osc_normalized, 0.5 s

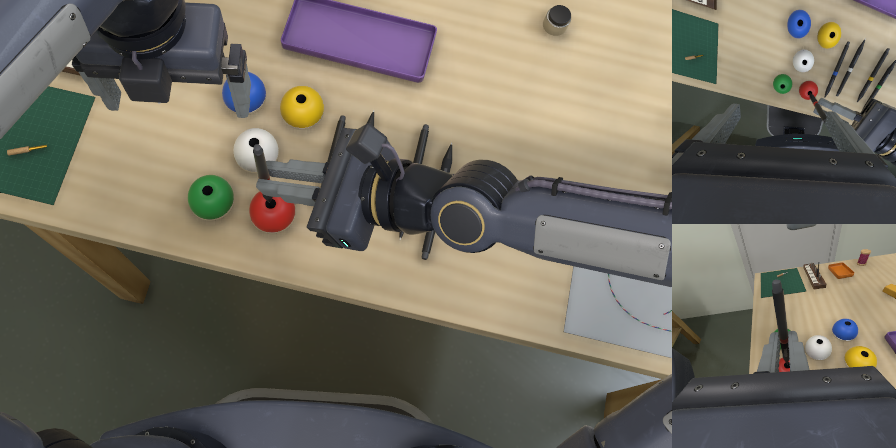R 395 51 917, 23 88 -42, 97 -26 -1, 11. L 425 135 1029, 0 0 -100, 0 -100 0, 110. Camera 115 -29 1635, 31 2 -95, 6 -100 0

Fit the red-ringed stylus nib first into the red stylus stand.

[0.003, -0.003, -0.142, -0.011, 0.001, 0.000, 1.00, 0.000, 0.000, 0.000, 0.000, 0.000, 0.000, -1.00]
